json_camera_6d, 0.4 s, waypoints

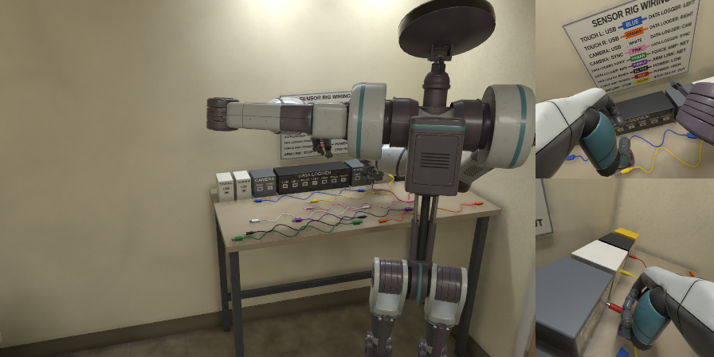R 513 16 2099, -4 81 58, 97 -10 21, 0, tips 24 47 133, 28 67 135, 9 56 79. L 256 -100 1917, 25 86 44, 40 32 -86, 11, tips 24 -36 134, 26 -81 135, 8 -54 93. Base. Camera 817, -2 -93 -36
{"right": {"position": [0.513, 0.016, 2.099], "rotation": [-0.232, -0.577, 0.783, 0.972, -0.104, 0.211], "gripper": 0.000, "thumb": [0.024, 0.047, 0.133], "index": [0.028, 0.067, 0.135], "middle": [0.009, 0.056, 0.079]}, "left": {"position": [0.256, -0.100, 1.917], "rotation": [0.881, -0.394, 0.263, 0.400, 0.323, -0.858], "gripper": 0.011, "thumb": [0.024, -0.036, 0.134], "index": [0.026, -0.081, 0.135], "middle": [0.008, -0.054, 0.093]}, "base": [0.000, 0.000, 0.000]}

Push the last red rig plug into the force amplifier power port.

{"right": {"position": [0.512, 0.014, 2.104], "rotation": [-0.230, -0.574, 0.786, 0.972, -0.097, 0.213], "gripper": 0.000, "thumb": [0.025, 0.051, 0.131], "index": [0.029, 0.062, 0.132], "middle": [0.009, 0.056, 0.079]}, "left": {"position": [0.256, -0.099, 1.917], "rotation": [0.881, -0.394, 0.263, 0.400, 0.322, -0.858], "gripper": 0.011, "thumb": [0.024, -0.035, 0.134], "index": [0.026, -0.081, 0.135], "middle": [0.008, -0.054, 0.093]}, "base": [0.000, 0.000, 0.000]}
